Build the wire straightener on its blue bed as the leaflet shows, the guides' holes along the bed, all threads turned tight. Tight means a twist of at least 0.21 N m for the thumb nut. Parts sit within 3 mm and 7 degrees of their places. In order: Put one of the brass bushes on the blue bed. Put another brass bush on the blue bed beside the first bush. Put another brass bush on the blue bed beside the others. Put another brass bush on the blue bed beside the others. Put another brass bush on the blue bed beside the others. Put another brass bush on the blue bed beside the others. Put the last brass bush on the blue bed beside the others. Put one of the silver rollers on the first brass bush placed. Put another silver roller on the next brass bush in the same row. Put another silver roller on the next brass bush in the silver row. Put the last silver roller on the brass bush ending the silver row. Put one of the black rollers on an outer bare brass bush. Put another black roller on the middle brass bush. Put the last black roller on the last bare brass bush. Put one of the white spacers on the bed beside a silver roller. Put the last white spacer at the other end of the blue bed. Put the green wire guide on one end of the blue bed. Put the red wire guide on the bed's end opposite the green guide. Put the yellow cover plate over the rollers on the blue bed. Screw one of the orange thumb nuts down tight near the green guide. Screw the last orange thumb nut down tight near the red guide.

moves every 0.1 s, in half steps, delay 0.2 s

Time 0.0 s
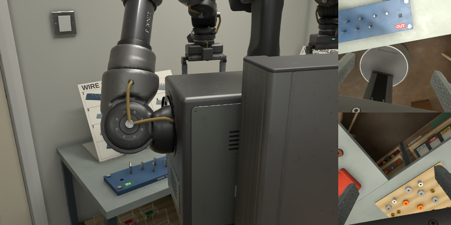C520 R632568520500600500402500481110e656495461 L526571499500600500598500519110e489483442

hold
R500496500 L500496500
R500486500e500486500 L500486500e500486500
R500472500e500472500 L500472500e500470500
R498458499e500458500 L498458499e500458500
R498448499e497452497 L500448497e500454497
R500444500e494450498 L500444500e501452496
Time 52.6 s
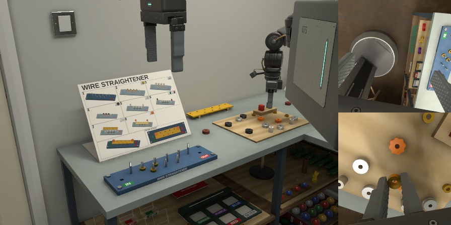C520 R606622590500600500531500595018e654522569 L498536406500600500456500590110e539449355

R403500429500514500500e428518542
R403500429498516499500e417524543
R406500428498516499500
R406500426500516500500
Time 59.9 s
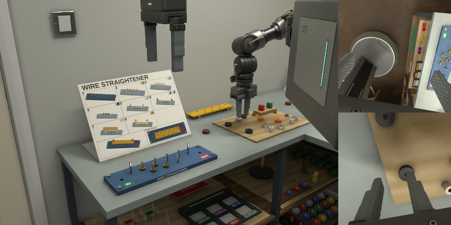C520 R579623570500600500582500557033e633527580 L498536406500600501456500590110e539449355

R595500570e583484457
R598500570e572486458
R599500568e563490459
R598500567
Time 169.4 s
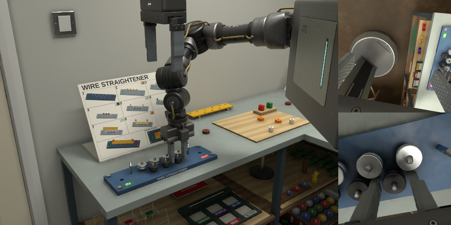C520 R505637496500600500582500557040e523538545 L498536406500600500456500590110e539449354

R500476500
R500456500
R501438498
R512440513500500500496e512452520
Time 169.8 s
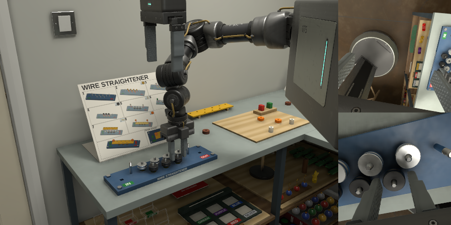C520 R504632496500600500582500557038e523535546 L498536406500600500456500590110e539449354

R530456539
R550476565
R562490581
R571498589
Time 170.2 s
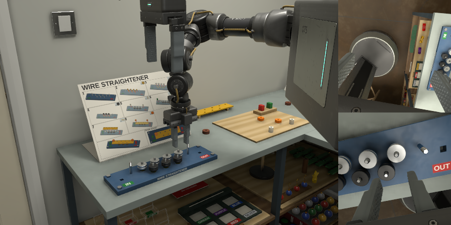C520 R510623502499600500582500557034e529528554 L498536405500600501456500590110e539449354

R576500590
R576500587
R578500584
R581500584
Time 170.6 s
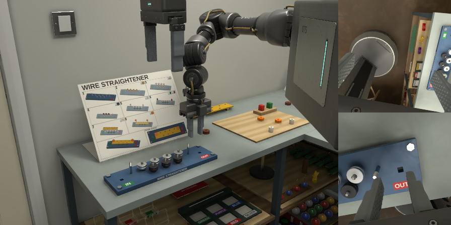C520 R525622520499600500582501557034e548528570 L498536406500600500456500590110e539449354

R584500581
R585500577
R590500573
R594500569
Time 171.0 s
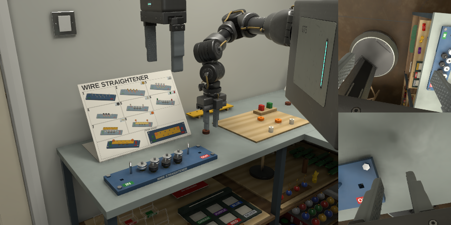C520 R542622537500600500582500557034e574530582 L498536406500600500456500590110e539449354

R596500563
R600500555
R603500548
R609500542e647490480
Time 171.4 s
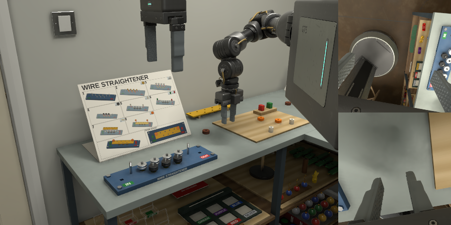C520 R561623550500600500582500557034e604531586 L498536406500600501456500590110e539449354

R611500536e639472471
R611500533e633466460
R611500533e633470448
R603508530e617484445
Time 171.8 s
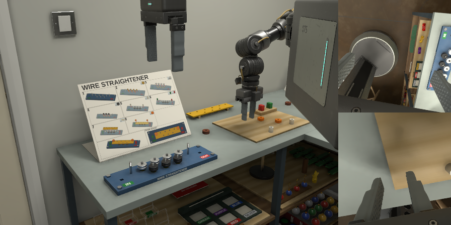C520 R584623558500600500582500557034e633527580 L498536406500600500456500590110e539449354

R589518525e594494448
R565526519e565504460
R547526513e546510471
R528518508
